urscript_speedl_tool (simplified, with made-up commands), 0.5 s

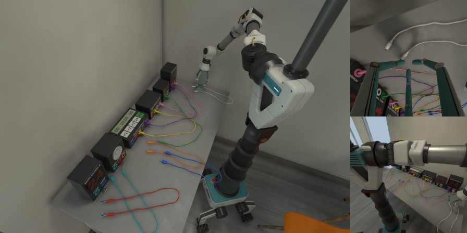R 233 959 1255, -17 97 -20, 36 -13 -92, 24, tips 0 -19 199, 16 10 200, -16 9 200. Base. Camera 1029, 3 73 68, 100 -4 0

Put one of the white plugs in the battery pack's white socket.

speedl(in_tool([0.027, -0.024, 0.077, 0.27, 0.34, -0.02]), a=5)
rq_move(220)
set_thumb([0.000, 0.000, 0.000])
set_index([0.000, 0.000, 0.000])
set_middle([0.000, 0.000, 0.000])
set_base([0.000, 0.000, 0.000])
